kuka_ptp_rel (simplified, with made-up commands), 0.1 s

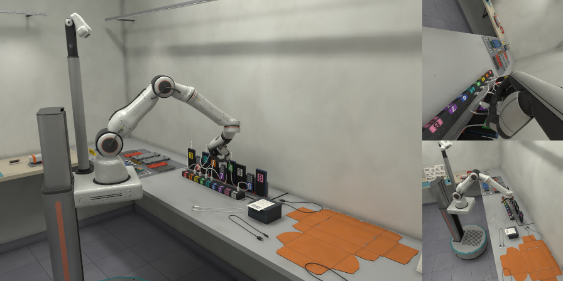R joints 1 40 87 -107 -77 43, 684 156 954, 38 24 -89, -52 86 1, 0, tips 24 57 155, 27 75 157, 9 64 90, -15 60 80, -31 59 73. Torso joints 577. Base. Camera -27 -1579 1538, 34 91 -24, 94 -35 -1

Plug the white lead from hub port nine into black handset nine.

PTP_REL {A1 0.15, A2 0.51, A3 -1.71, A4 1.63, A5 -1.14, A6 -4.24}
